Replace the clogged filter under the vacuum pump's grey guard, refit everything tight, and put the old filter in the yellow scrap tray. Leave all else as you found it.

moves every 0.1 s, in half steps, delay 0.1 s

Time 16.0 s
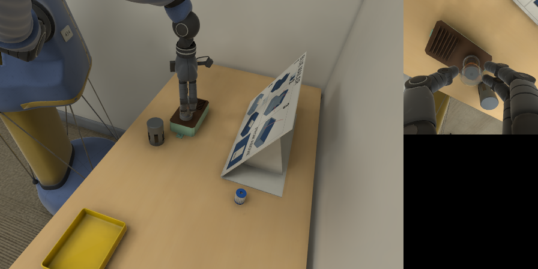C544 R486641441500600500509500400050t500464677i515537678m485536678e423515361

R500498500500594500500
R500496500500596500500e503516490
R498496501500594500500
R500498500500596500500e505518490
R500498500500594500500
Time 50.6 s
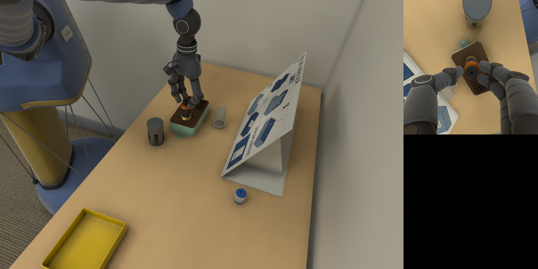C544 R487639440500600500443500582030t500473676i515525678m485526678e423521357

R494496500500596500500
R494498500500596500500
R494498502500596500500e503516492
R497498503500596500500
R497496503500596500500
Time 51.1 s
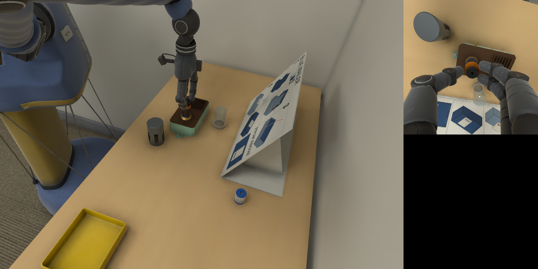C544 R486639440500600500528500596030t500473676i515525678m485526678e424523355

R495496504500596500500e503514492
R495496504500596500500
R497498503500596500500t500501500i500499500m500499500
R498498505500590500500t500509500i500490500m500491500e498490505
R498498505500578500500t500511500i500488500m500489500e495482508
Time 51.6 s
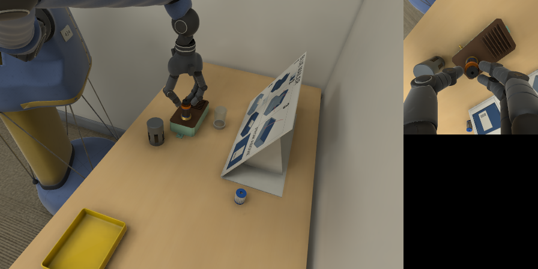C544 R486639440500600500593500537029t500474676i515525678m485526678e424525355

R497496503500552500500t500504500i500497500m500497500
R497496503500522500500t500507497i500495498m500495498
R498498501500486500500t500516492i500488494m500487494
R498496501500450500500t500523489i500482492m500480492
R497494499499424498500
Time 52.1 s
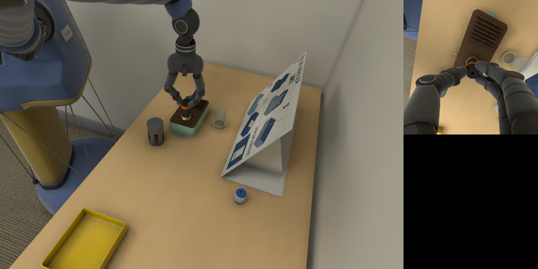C544 R486639441500600500600500503014t500482676i515517677m485519677e424521357

R499494498499410498500t500523489i500483493m500480492e495502498
R499494498500406500500
R500494500501404502500
R502494499498404501500e501492504
R503494501498404501500
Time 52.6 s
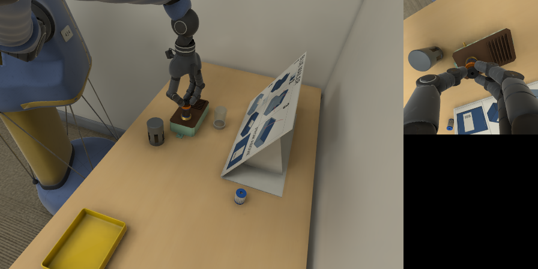C544 R486639440500600501567499574013t500482675i515517677m485519677e422520357

R501496502498406501500e506508498
R501494504500406500500
R501494504500404500500e502502499
R501494504497404499500
R502494506497404499500
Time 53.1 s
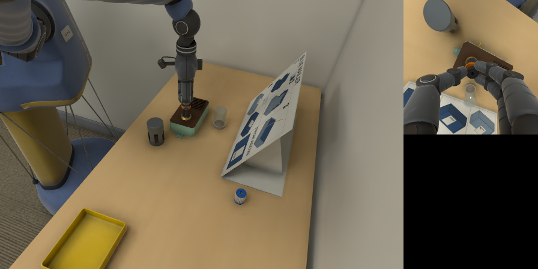C544 R487639439500600501485499599013t500482675i515516677m485519677e422520357

R502494506500402500500e500494506
R500494506500404500500
R500494506499404498500e500496504
R500494506499404498500
R498494507499404498500
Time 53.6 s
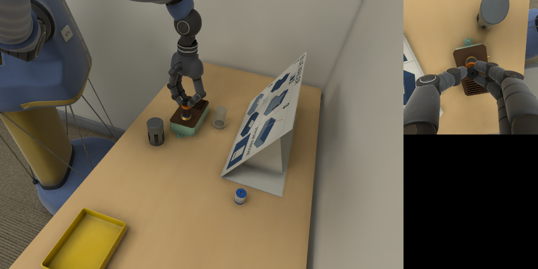C544 R487639440500600500413500550013t500482676i515517677m485518677e422516359

R498494507499404498500e500492506
R497494508500402500500
R497494508500402500500
R497494508499404498500e497494503
R494494507501404497500
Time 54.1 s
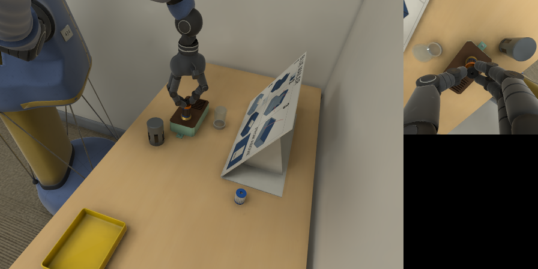C544 R488639441499600500407499463013t500482676i515517677m485518677e422512362

R494494507502402499500
R494494507500402500500
R494494507500402500500e496496501
R493494505502404499500
R493494503502404499500
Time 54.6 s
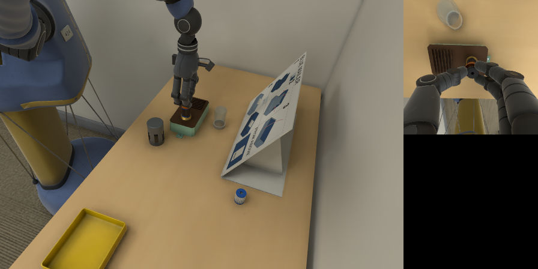C544 R487639441500600499472499404013t500482675i515517677m485519677e421509365

R493494503500404500500
R494494502500402500500e496496500
R494494500501404502500
R496494500503412501500
R496494500502424499500t500519491i500485494m500483493
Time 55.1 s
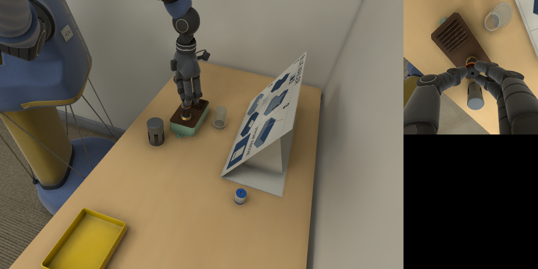C544 R486639441500600499557499418013t500482675i515517677m485519678e420506367

R496494500500450500500t500508497i500494498m500493498
R498494501500480500500t500499500i500501500m500501500
Rt500498500i500502500m500502500
R498496501500500500500t500497500i500503500m500503500
Rt500497500i500504500m500504500
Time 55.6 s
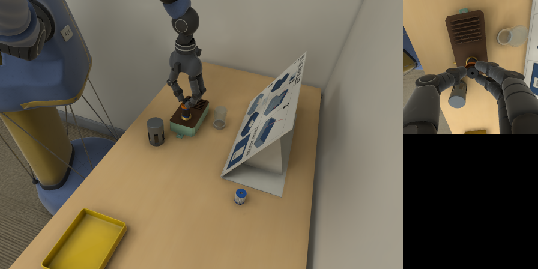C544 R486639441500600500584500446017t500480676i515518678m485520678e418505367

Rt500495500i500506500m500505500
Rm500503500
R497496503500504500500t500497500
R497496503500530500500
R499498503500558500500e508524482
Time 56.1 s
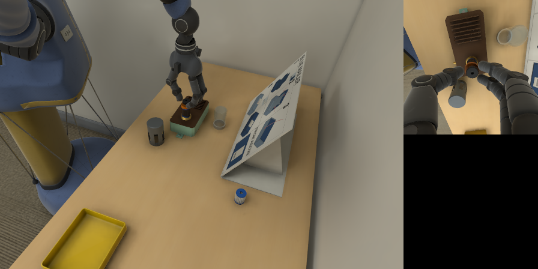C544 R486639441500600500584500445028t500474676i515525678m485525678e418505367

R501498502500578500500t500499500e513538473
R501498502500590500500
R499498503500594500500
R500496504500594500500e508518488
R500496504500596500500
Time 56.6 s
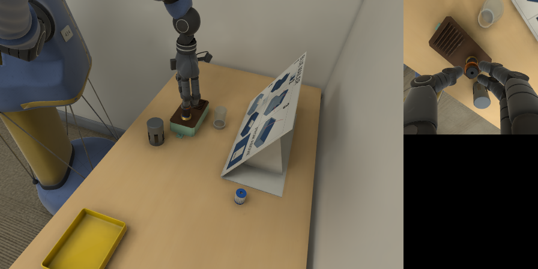C544 R486639441500600500527500404030t500473676i515525678m485525678e420510364

R501498502500594500500
R500498500499596498500e505518490
R500496500499596498500
R500498500500594500500
R500498500500594500500e506516489
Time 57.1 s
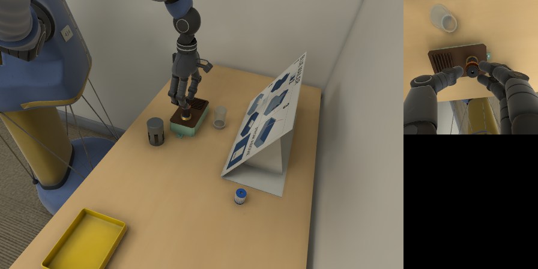C544 R487639441500600500441500419030t500473676i515525678m485525678e422513362

R500498500500596500500
R500496500500596500500
R497496499500594500500e502518489
R497496499500594500500
R497498499500594500500
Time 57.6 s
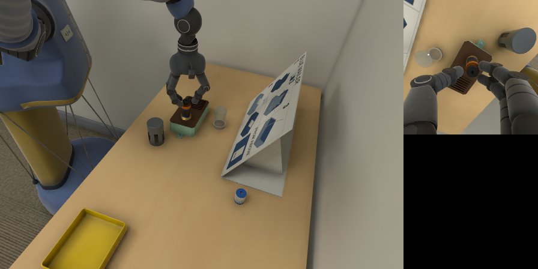C544 R487639441500600500400500494030t500473676i515525678m485525678e422516360

R496498501500596500500e505516490
R496498501500596500500
R496498500500596500500e502518489
R496496500500594500500
R496496500500594500500e503516490
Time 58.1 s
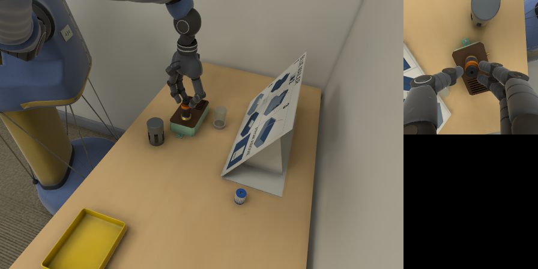C544 R487639440500600500433500574030t500473676i515525678m485525678e423519358

R496496501498594501500
R496498501498596501500e505516492
R494498502500596500500
R494498502500594500500
R494496502500594500500
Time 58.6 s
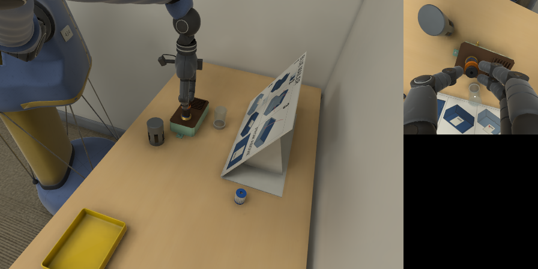C544 R486639440500600500516500599030t500473676i515525678m485525678e423522356

R495496504500596500500e503516490
R495498504499596498500
R497498503499596498500
R497496503500592500500t500505500i500495500m500494500
R497496503500582500500t500511500i500489500m500488500e493486503
